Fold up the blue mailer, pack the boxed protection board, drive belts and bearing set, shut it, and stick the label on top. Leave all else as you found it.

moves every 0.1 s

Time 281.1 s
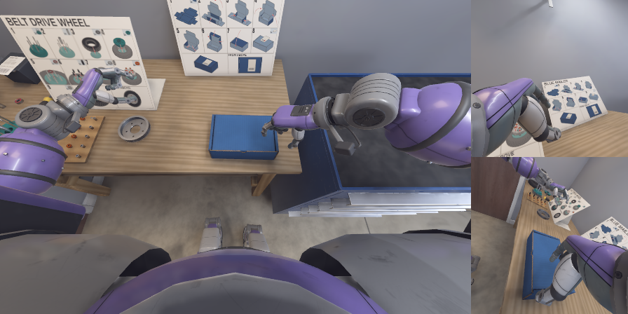C565 R530598308496600502412495547045t515506624i515587626m506544574r490541566e617547259 L417590350562560551491569428030t515484625i515423625m506457575r490460567e391575237 E500566

B504521499
B505522500
B505523500
B505526500
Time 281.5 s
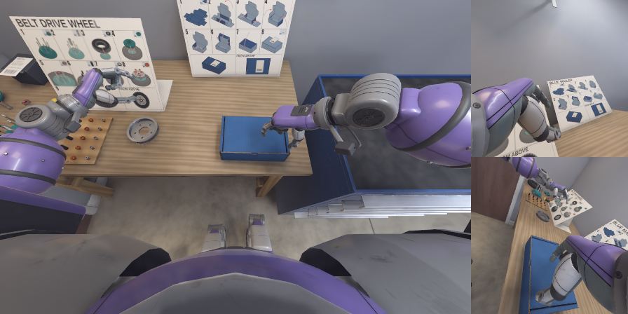C565 R530598308496600502412495547045t515506624i515587626m506544574r490541566e618547259 L417590350562560551491569428030t515484625i515423625m506457575r490460567e392575237 E500566

B505527500
B505528500
B506530499
B507532499
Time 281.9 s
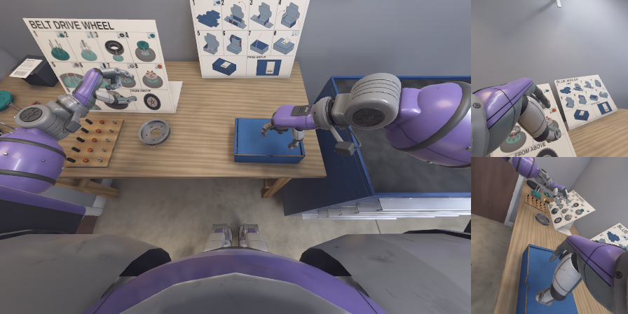C565 R530598308496600503412495547045t515506624i515587626m506544574r490541566e616547259 L417590350562560551491569428030t515484625i515423625m506457575r490460567e390575238 E500566

B507533500
B506533500
B507535499
B507537499
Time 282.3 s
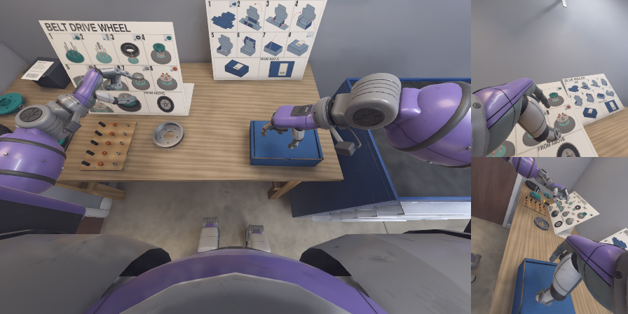C565 R530598308496600503412495547045t515506624i515587626m506544574r490541566e618547259 L417590350562560551491569428030t515484625i515423625m506457575r490460567e391575237 E500566

B508538500
B508538500
B508538499
B507539499
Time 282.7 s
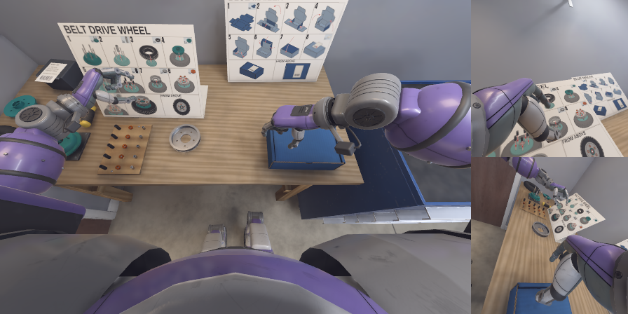C565 R530598308496600502412495547045t515506624i515587626m506544574r490541566e616547259 L417590350562560550491569428030t515484625i515423625m506457575r490460567e390575238 E500566

B508540500
B508539500
B508539500
B508540499
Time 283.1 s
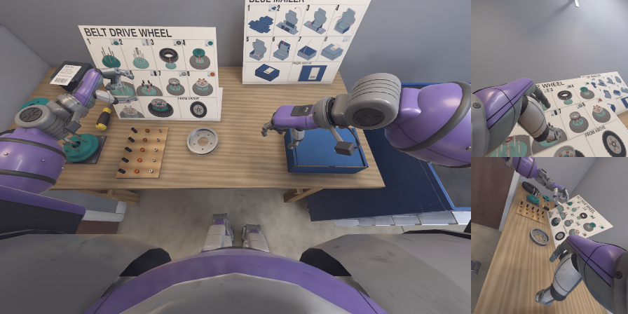C565 R530598308496600502412495547045t515506624i515587626m506544574r490541566e616547259 L417590350562560551491569428030t515484625i515423625m506457575r490460567e390575238 E500566

B508540499
B508539499
B508540500
B507539500
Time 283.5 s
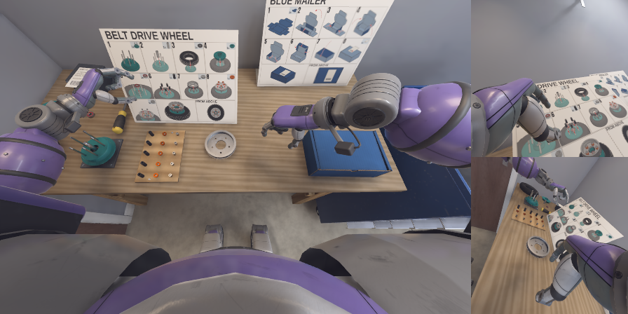C565 R530598308496600503412495547045t515506624i515587626m506544574r490541566e618547259 L417590350562560551491569428030t515484625i515423625m506457575r490460567e392575237 E500566

B507538500
B508538499
B508537499
B507536500
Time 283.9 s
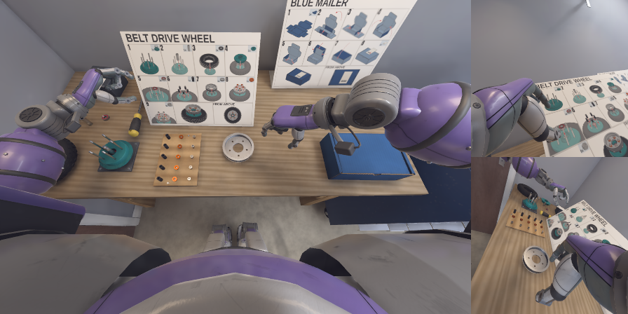C565 R530598308496600503412495547045t515506624i515587626m506544574r490541566e616547259 L417590350562560551491569428030t515484625i515423625m506457575r490460567e390575238 E500566

B507535500
B507534500
B507533499
B506532499
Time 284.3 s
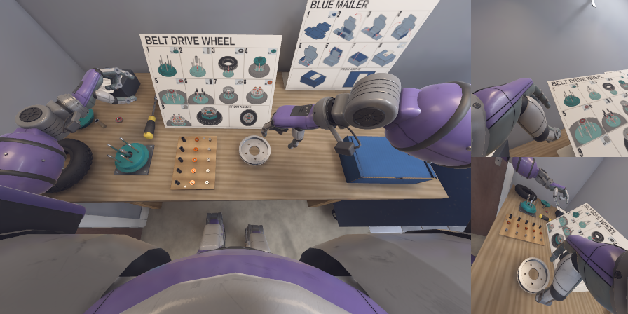C565 R530598308496600503412495547045t515506624i515587626m506544574r490541566e618547259 L417590350562560551491569428030t515484625i515423625m506457575r490460567e392575237 E500566

B506530500
B506528500
B505527500
B505526499
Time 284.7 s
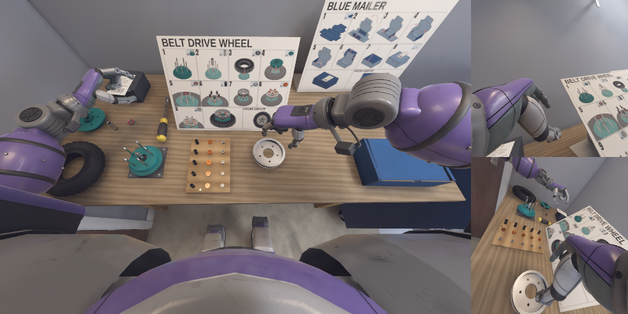C565 R530598308496600502412495547045t515506624i515587626m506544574r490541566e618547259 L417590350562560551491569428030t515484625i515423625m506457575r490460567e392575237 E500566

B505523500
B504522500
B504520500
B504518499
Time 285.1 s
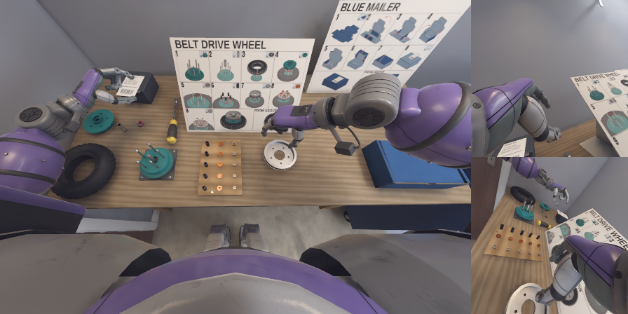C565 R530598308496600502412495547045t515506624i515587626m506544574r490541566e618547259 L417590350562560551491569428030t515484625i515423625m506457575r490460567e392575237 E500566

B503516500
B503514500
B502513500
B502510500
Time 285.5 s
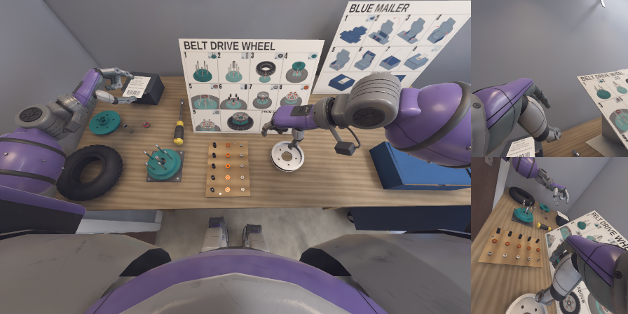C565 R530598308496600502412495547045t515506624i515587626m506544574r490541566e618547259 L417590350562560551491569428030t515484625i515423625m506457575r490460567e392575237 E500566

B502508500
B501505500
B500503500
hold
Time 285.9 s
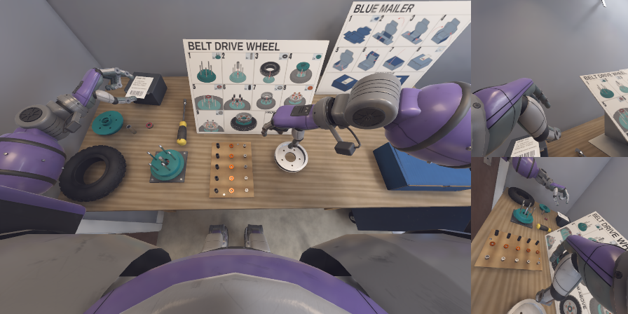C565 R530598308496600502412495547045t515506624i515587626m506544574r490541566e618547259 L417590350562560550491569428030t515484625i515423625m506457575r490460567e392575237 E500566

hold
hold
hold
hold
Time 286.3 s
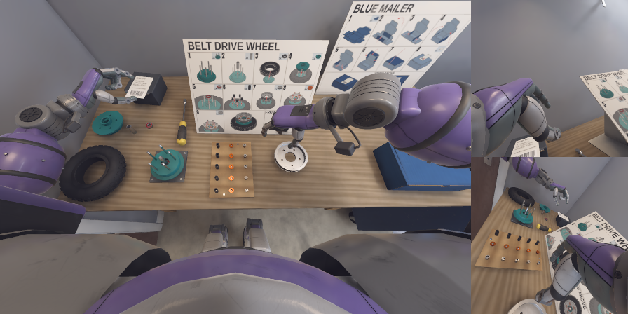C565 R530598308496600503412495547045t515506624i515587626m506544574r490541566e618547259 L417590350562560551491569428030t515484625i515423625m506457575r490460567e392575237 E500566

L497502500
L483513502500497500500
L468525505500493500500
L463531507500492500500
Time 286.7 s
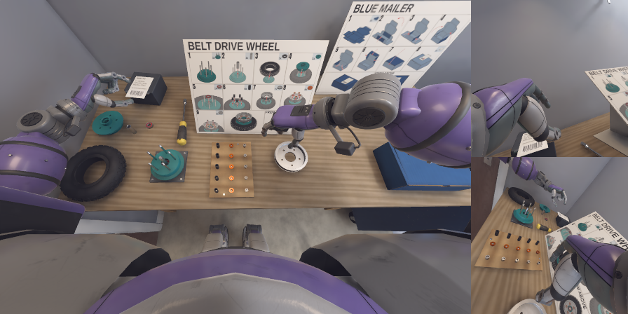C565 R530598308496600503412495547045t515506624i515587626m506544574r490541566e618547259 L410595351559560554495569428030t515484625i515423625m506457575r490460567e394578238 E500566

L464533508500493500500t500497500i500503500
L477531511500495501500t500495500i500504500m500500499r500500499
L491530514t500498500i500502500
L500522515t500498500i500502500
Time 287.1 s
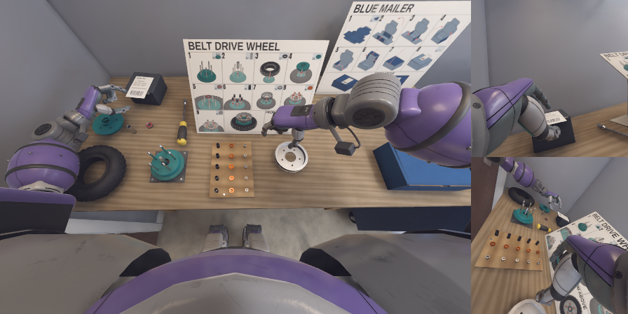C565 R530598308496600503412495547045t515506624i515587626m506544574r490541566e618547259 L399609356555560558500569428025t515481625i515425625m506457574r490460566e400582248 E500566

L502514515t500495499i500505499m500500498r500500498
L502509515t500495500i500505500m500500501r500500501
L501505514t500497500i500503500m500500501r500500501
L501503513i500500501
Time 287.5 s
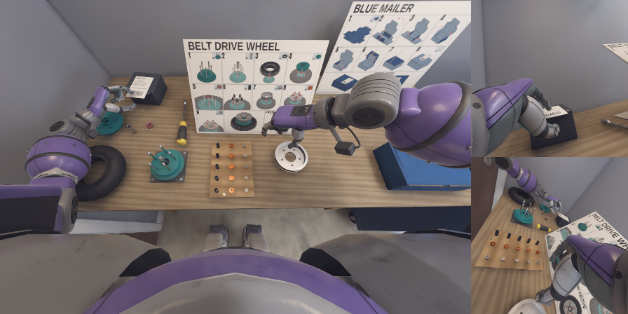C565 R530598308496600503412495547045t515506624i515587626m506544574r490541566e618547259 L400614363555560558500569428019t515477624i515430625m506457574r490460566e404582257 E500566

L501502512t500496500i500504500
L501501512i500505500
L502501511t500495500i500505500
L501500507t500497499i500504499m500500499r500500499
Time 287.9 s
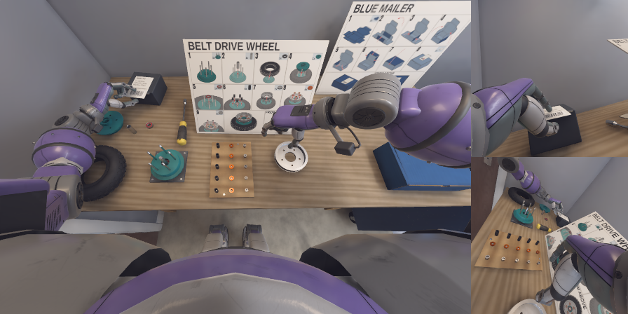C565 R530598308496600503412495547045t515506624i515587626m506544574r490541566e618547259 L401614367555560558500569428014t515473624i515433626m506457574r490460566e405581264 E500566

Lt500499500i500502500m500499500r500500499
Lt500498499i500504499
Lt500496499i500504499m500500498r500500498
Lt500497500i500503500m500500501r500500501
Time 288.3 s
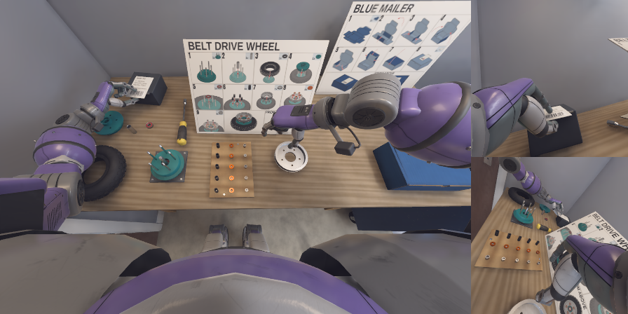C565 R530598308496600503412495547045t515506624i515587626m506544574r490541566e618547259 L401614369555560558500569428009t515470624i516437625m506456574r490460565e405580264 E500566

Li500502501
Lt500499501i500502501
Lt499497500i500504500
Lt500496500i501506500
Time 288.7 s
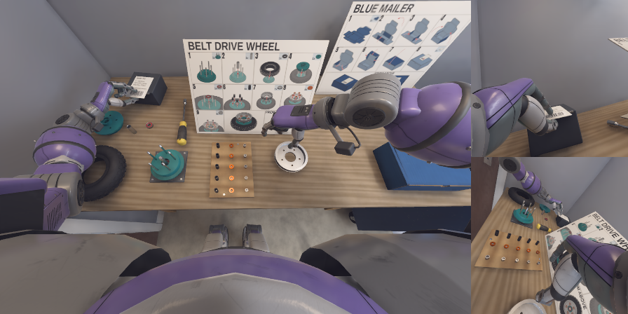C565 R530598308496600503412495547045t515506624i515587626m506544574r490541566e618547259 L401614368555560558500569428004t515467624i516441626m506456575r490460566e405580264 E500566

Lt500496500i501505500
Lt500497500i500502500
Lt500499500i500504499m500500499
Lt500496498i501507497m500500497r500500497
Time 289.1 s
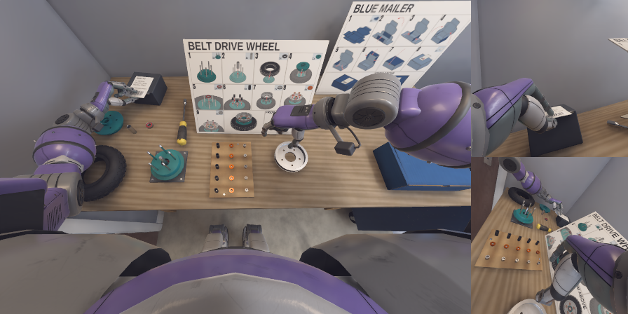C565 R530598308496600503412495547045t515506624i515587626m506544574r490541566e618547259 L401614368555560558500569428000t515465624i516443626m506456575r490460566e405580264 E500566

hold
Lt500495499i501508498m500500497r500500497
Lm500500497r500500497
Li501507498m500500497r500500497
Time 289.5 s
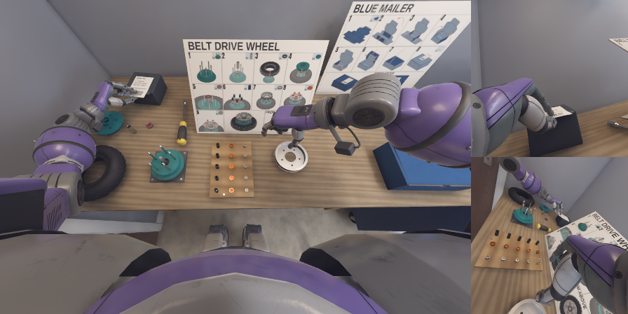C565 R530598308496600503412495547045t515506624i515587626m506544574r490541566e618547259 L401614369555560558500569428000t515464624i516445626m506456571r490460562e405580264 E500566

Lt501496499m500500497
L501500500m500500497r500499498
L500493500e493498493
L500483499r500499499e489497488
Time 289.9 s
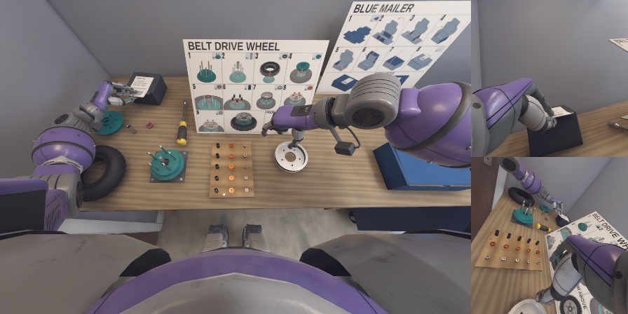C565 R530598308496600502412495547045t515506624i515587626m506544574r490541566e618547259 L401613368555560558500569428000t515462624i516447625m506456567r490459559e404580263 E500566

L500475497
L500469495t501497499
L500464494t500499499i500500501
L501460493m500500501r500500501
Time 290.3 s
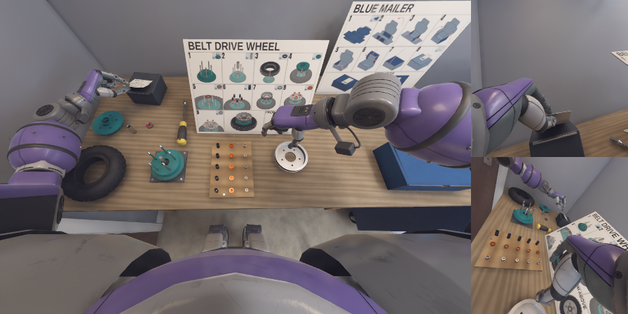C565 R530598308496600503412495547045t515506624i515587626m506544574r490541566e618547259 L401600367555561558500569428000t515461623i517449625m506456567r490458559e398578255 E500566

L507461486500502499500t500499500i500501500
L515466477500504499500t500498500i500503499e480486470
L523475469500505500500
L529483464500507500500t501496499i501504498
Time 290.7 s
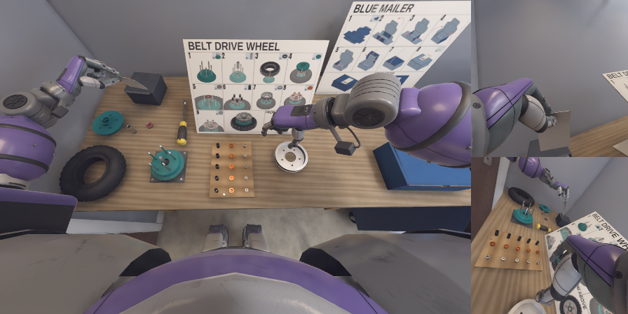C565 R530598308496600503412495547045t515506624i515587626m506544574r490541566e618547259 L407586357557561555497569427000t515461623i517448625m506456567r490458560e390572242 E500566

L533489463500508499500m500500499r500500499
L535491465501508499500i501504499
L536493467501507500500
L537495468500507500500e498495476
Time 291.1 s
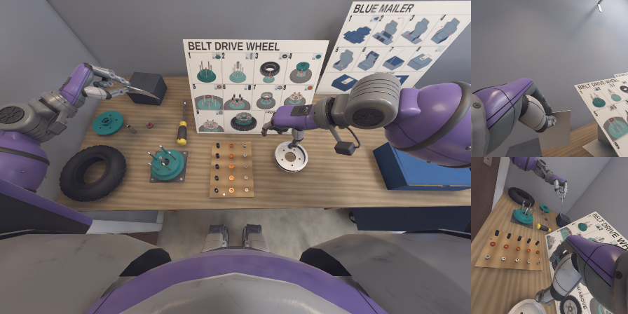C565 R530598308496600502412495547045t515506624i515587626m506544574r490541566e618547259 L422581341562561549489569428000t516461623i517449625m506456567r490458559e388571228 E500566

L539496468500508499500e498494479
L536496471500508499500e500496482
L523497482
hold
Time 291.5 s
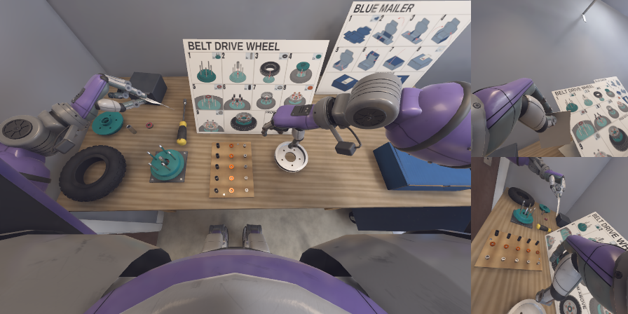C565 R530598308496600503412495547045t515506624i515587626m506544574r490541566e618547259 L437579329567561543483569430000t516461623i517449625m506456567r490458559e388568221 E500566

Lt500497500i500503499
L499500501t500498500
Lm500500501r500500501
Lt501497499
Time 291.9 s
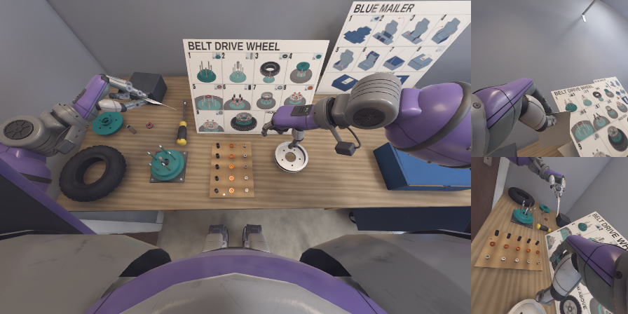C565 R530598308496600503412495547045t515506624i515587626m506544574r490541566e618547259 L437579329567560543483569430000t515461624i517449625m506456567r490458559e388569220 E500566

L500500500
B499498501
B498496501
B497494501
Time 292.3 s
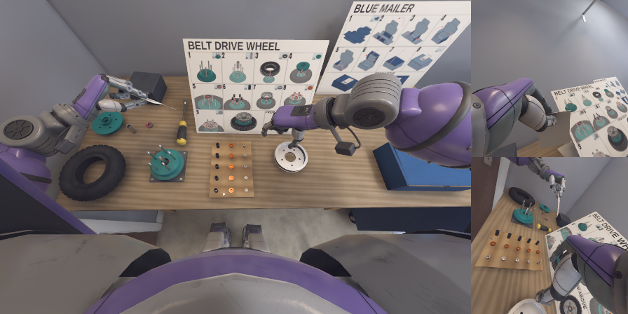C565 R530598308496600502412495547045t515506624i515587626m506544574r490541566e618547259 L437580329567560543483569430000t516461624i517449625m506456567r490458560e388569220 E500566

B496491502
B495489503
B494487504
B493486504
